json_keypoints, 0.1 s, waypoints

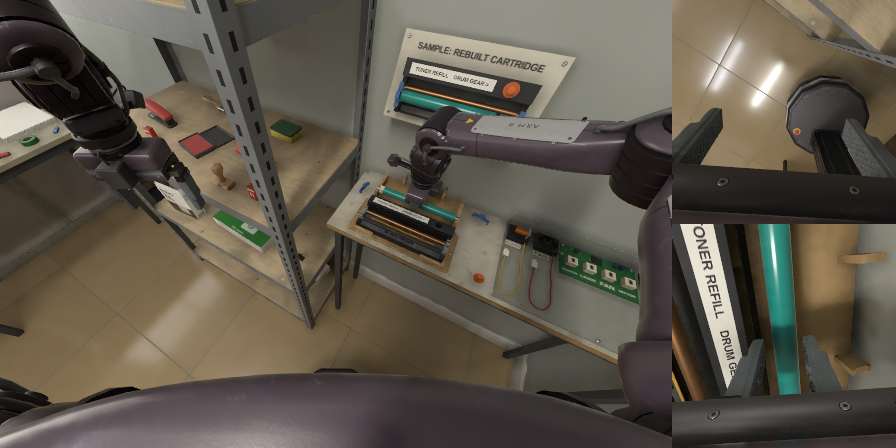R 621 -235 908, 28 -16 -95, 82 -47 33, 34. L 426 314 1113, 0 0 -100, 0 -100 0, 110. Base. Camera 130 1 1450, 59 0 -80, 1 -100 0
{"right": {"points": [587.0, -215.4, 1021.6, 599.0, -222.2, 899.4, 643.3, -247.4, 917.0]}, "left": {"points": [426.2, 314.4, 1233.0, 426.0, 249.2, 1113.0, 426.0, 379.2, 1112.9]}, "base": [0.0, 0.0, 0.000]}

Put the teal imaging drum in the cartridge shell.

{"right": {"points": [592.4, -218.6, 1005.7, 603.7, -225.1, 883.4, 648.1, -250.2, 900.8]}, "left": {"points": [425.9, 314.3, 1233.0, 425.8, 249.2, 1113.0, 425.8, 379.2, 1112.9]}, "base": [-0.1, 0.1, 0.000]}
